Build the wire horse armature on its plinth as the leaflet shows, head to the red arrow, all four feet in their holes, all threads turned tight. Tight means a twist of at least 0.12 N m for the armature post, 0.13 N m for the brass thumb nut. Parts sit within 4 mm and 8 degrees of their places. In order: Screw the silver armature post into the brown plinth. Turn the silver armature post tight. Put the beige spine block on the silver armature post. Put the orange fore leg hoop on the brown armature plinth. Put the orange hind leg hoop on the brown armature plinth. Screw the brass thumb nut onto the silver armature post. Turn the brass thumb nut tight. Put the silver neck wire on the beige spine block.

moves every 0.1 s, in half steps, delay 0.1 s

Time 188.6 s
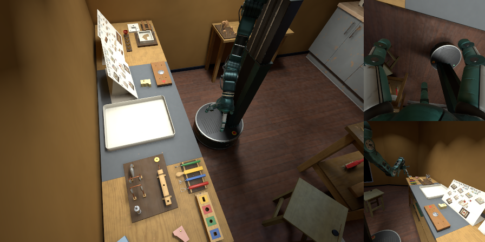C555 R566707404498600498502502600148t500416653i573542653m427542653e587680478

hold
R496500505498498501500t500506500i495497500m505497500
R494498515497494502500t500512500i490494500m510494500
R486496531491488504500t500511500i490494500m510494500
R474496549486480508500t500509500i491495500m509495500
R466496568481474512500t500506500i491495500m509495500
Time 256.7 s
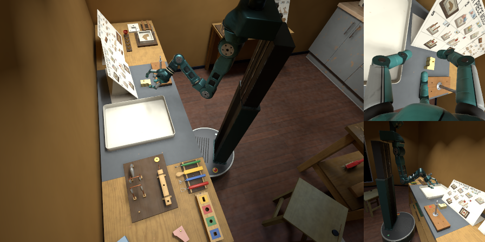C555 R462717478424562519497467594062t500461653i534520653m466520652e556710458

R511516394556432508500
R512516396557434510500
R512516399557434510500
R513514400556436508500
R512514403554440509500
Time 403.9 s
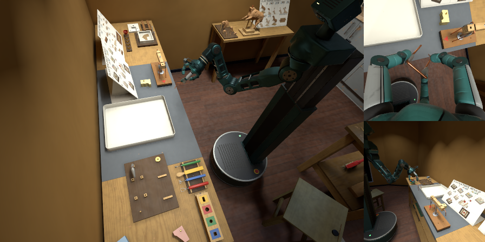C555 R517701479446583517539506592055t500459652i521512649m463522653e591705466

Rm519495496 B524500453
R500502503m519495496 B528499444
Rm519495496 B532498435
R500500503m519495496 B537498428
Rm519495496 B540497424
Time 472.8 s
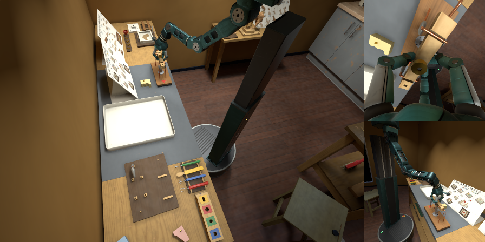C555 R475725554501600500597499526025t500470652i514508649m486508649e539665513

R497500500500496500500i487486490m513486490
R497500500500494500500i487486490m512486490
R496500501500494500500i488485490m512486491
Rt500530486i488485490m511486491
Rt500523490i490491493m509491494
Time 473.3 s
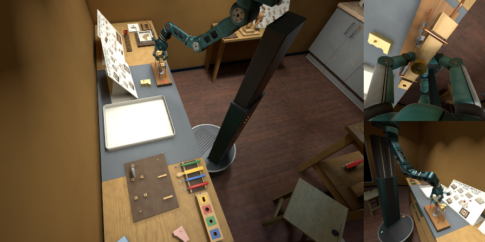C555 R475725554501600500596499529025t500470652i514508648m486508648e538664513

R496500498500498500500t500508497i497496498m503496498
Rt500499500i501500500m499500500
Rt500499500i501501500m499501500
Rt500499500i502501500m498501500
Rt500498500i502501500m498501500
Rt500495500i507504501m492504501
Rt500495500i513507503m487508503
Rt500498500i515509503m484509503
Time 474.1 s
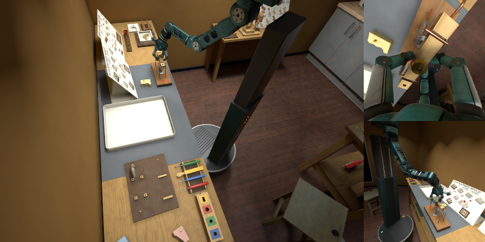C555 R475725554501600500596499530032t500466653i517510649m484509649e538664513

R498500501t500502500i514508503m490506503
Ri505503501m496502501
Ri499500501
Ri497498500m501499500
hold
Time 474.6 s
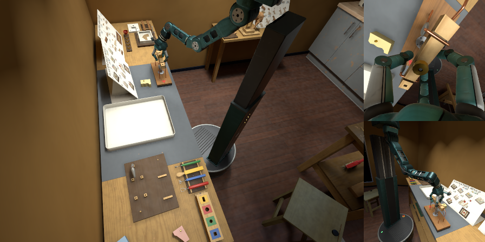C555 R474725554501600500595499530056t500465653i533519653m469518652e538664514

hold
R500488500t500503500i497498500m502499501
R502474499501500502500t500504499i496497499m503498499
R500456500502500503500t500512496i485492495m514492495
R497446500506502508500t500502499i498499499m503499499
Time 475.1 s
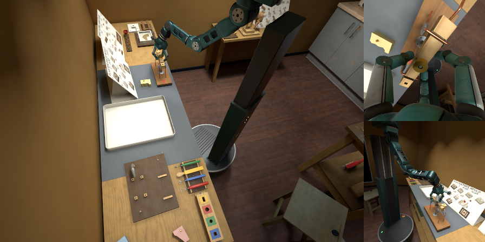C555 R474722554500600501595500530050t500467653i529516653m471517653e539664513

R486446501513506520500t500508498i490494497m510494497
R474456502520510533500t500496502i506503503m495503503
R456466505524516542500i505503502
R440480507524518545500
R434500509517518540500
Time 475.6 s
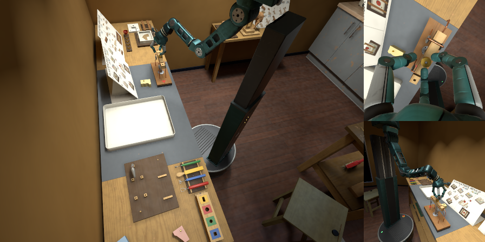C555 R468709555477596516595518523040t500471652i524514652m476514652e545671506

R437516510508518531500
R453524508502516519500
R472522506498512511500
R487512502
R498504501
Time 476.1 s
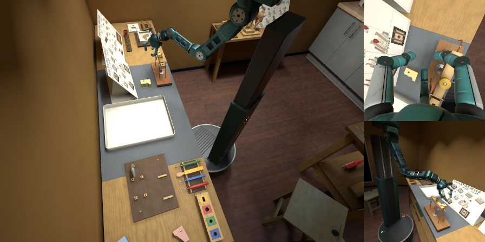C555 R454712558459587527591539512045t500469652i527516652m474515653e544672502

hold
hold
B500500501
B496500507
B488500519
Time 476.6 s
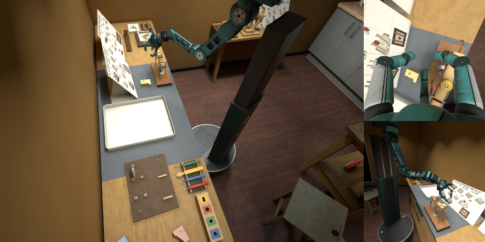C555 R453712558458586528591541511045t500469652i527516652m474515653e544672502

R501498494 B479499532
B471499544
B464498554
R504496495 B459498563
R500498497 B455497569
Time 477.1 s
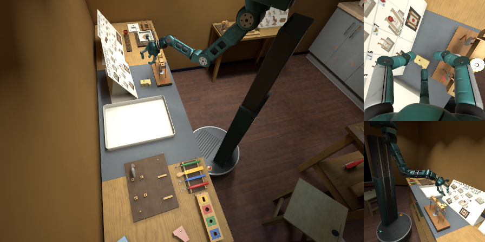C555 R450713530455587521588541523045t500469652i527516652m474515653e549672487

B453497572
B452497573
B453497571
B456497568
B460497562
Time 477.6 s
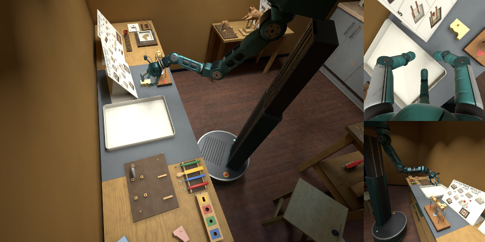C555 R458712473451586509579541546045t500469652i527516652m474515653e564672459

B465498553
B471498542
R496502505 B479499531
R496502505 B488499518
B497499508
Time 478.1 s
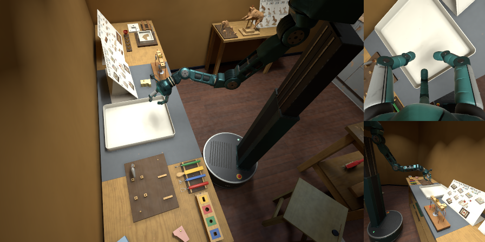C555 R473712436450586499569541560045t500469652i527516652m474515653e579672443

R495504504 B509500511
B522500526
B535501543
R490506497 B545502558
R492506493 B552503567
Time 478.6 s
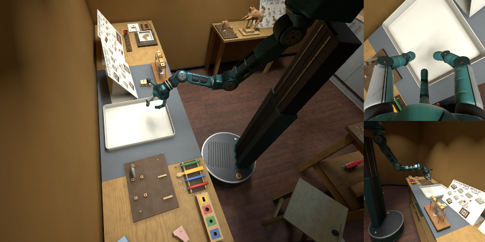C555 R466712425450586495564541565045t500469652i527516652m474515653e572672439

B556503570
B557504571
B554504568
B548503559
B539502547
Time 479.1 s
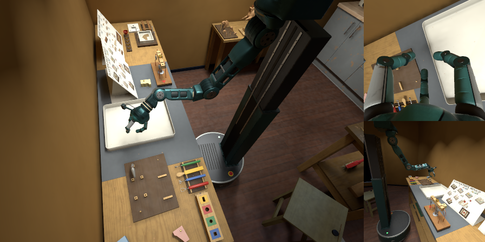C555 R446713385453587483547541578045t500469652i527516652m474515653e543672422

R504496502 B528502535
B515501519
R506494505
R506494508
hold
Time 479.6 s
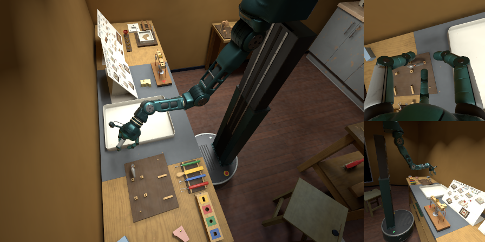C555 R438713359456587478536540584045t500469652i527516652m474515653e533672412

hold
hold
hold
hold
hold
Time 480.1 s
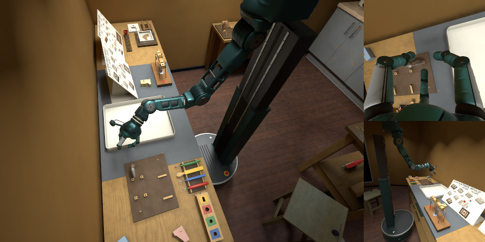C555 R439713361455587477536541584045t500469652i527516652m474515653e533672412

hold
hold
R501496492503500498500 B500500500
R506490481508500497500
R512482469516498491500
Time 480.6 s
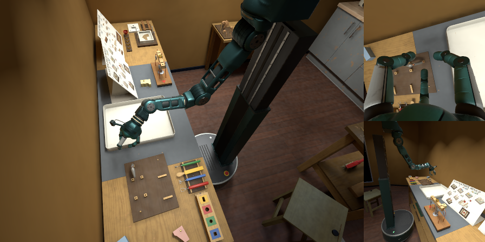C555 R439712360456587478536540584045t500469652i527516652m473515653e532672412

R518476461522498483500
R518472457526500475500
R516474458530502470500
R512478466528500471500
R509484476525500474500
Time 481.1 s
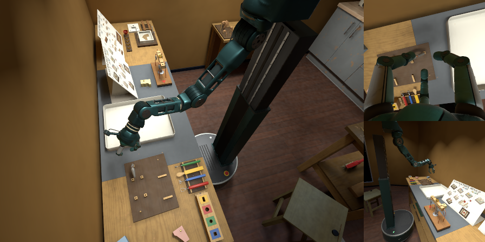C555 R444706351472596498541514590045t500469652i527516652m473515653e524663400

R506488485517502482500
R504492492510500490500
hold
hold
hold
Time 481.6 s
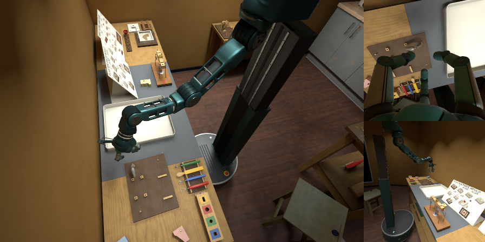C555 R446704347487598512542495591045t500469652i527516652m473515653e516651392

hold
hold
R500506500e500508500
R500520500e500520500
R500534500e500532500
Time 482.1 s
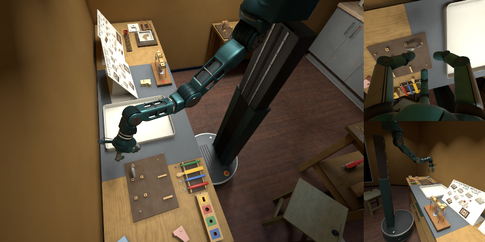C555 R446705347487598512542495591045t500469652i527516652m473515653e516652392

R500546500e500538500
R500550500e500540500
R500544500e500540500
R500538500e500540500
R500536500e500540500
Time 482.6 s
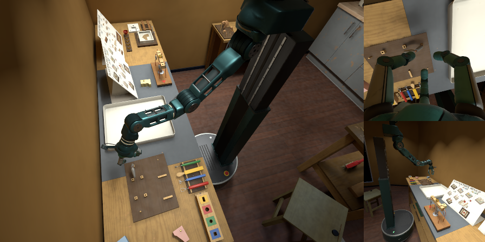C555 R446717347487598512541495591045t500469652i527516652m473515653e516662392

R500536500e500540500
R500538500e500540500
R500540500e500540500
R500540500e500538500
R500538500e500538500
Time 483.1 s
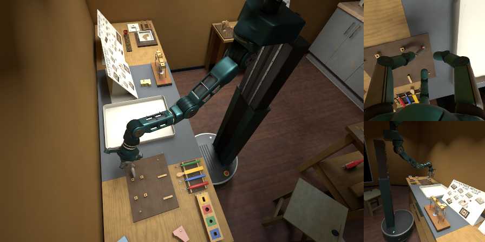C555 R446728347487598512541495591045t500469652i527516652m473515653e516673392

R500530500e499538498
R500518500e499532498
R500506500
hold
hold
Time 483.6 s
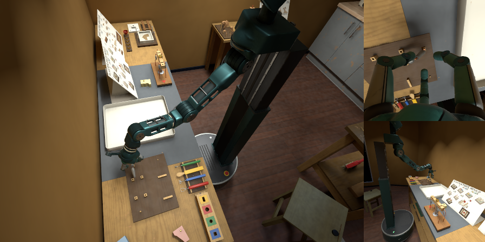C555 R445734347487598511541495591045t500469652i527516652m473515653e516682392

hold
hold
R500514500
R500528500t500503500i498499500m503498500
R501546502502502499500t500505500i496498500m505497500
R501558502t500505500
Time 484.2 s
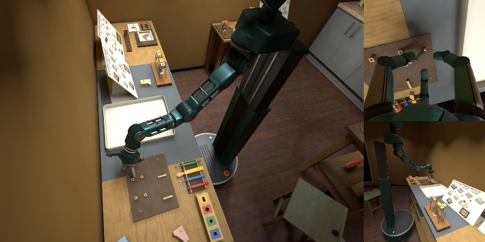C555 R446737347487598512542495591045t500469652i527515652m474515653e516681392

R502556499t500505500i496498500m504498500
R500544497t500501500i498499500m501500500
R500530500t500504499i495497499m505497498
R500516500t500502500i498499500m501499500
R500506500t500502499i498499499m503498499
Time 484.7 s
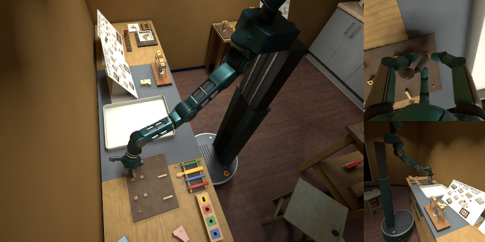C555 R446750347487598513542494590033t500475652i522513652m479512652e515680391

R500502500t500505499i494497498m506496498
Rt500500501i500500501m499500500
Rt500503501i498499501m502499501
Rt500503501i498499502m501499502
Rt500505500i496498500
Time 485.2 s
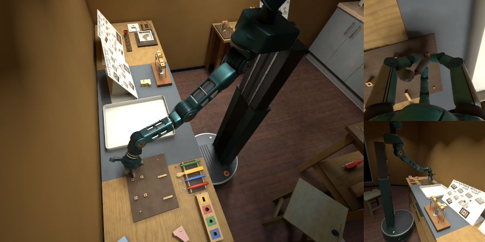C555 R446750347487598512542494590025t500479653i518511652m483510652e515679391

Rt500505500i495497500m504498500
Rt500505500i495497500m505497500
Rt500505500i499500500m505497500
Rt500502499i497498498m502499498
Rt500504497i493496496m506496496
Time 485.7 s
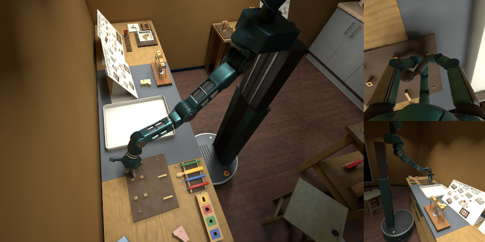C555 R446750347487598512542494590016t500485653i515509654m486508654e515680391

Rt500506496i490494494m509495494
Ri491495496
Rm508495496
hold
hold
R500492500
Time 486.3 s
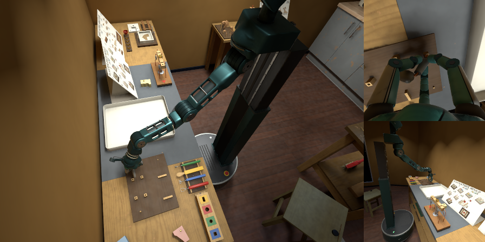C555 R446751347487598512542494590014t500486652i514508652m486508652e515680391

R500482500
R502472499
R502468499
R500472497
R500480497
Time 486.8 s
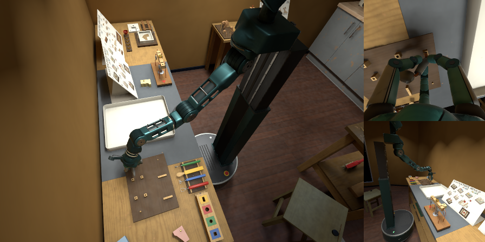C555 R446744347487598512542494590014t500486652i514508652m486508652e516681391

R499488498
hold
hold
hold
R501496502
R500482500e501486502
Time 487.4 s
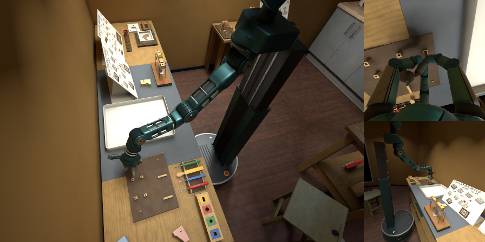C555 R446742347487598512542494590014t500486652i514508652m486508652e516681391

R500466500e501470502
R500452500e501462502
R503456500e501462502
R500458500e500460500
R500462500e500462500
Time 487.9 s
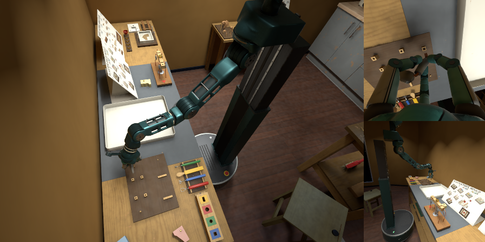C555 R446732347487598512542494590014t500486652i514508652m486508652e516674391

R500464500e501464502
R500472500e501464502
R500484500e500470500
hold
hold
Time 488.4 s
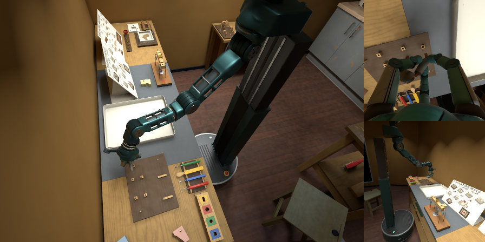C555 R446725347487598512542494590014t500486652i514508652m486508652e516664391

hold
hold
R501498512498502501500
R505494526
R509492548497506502500
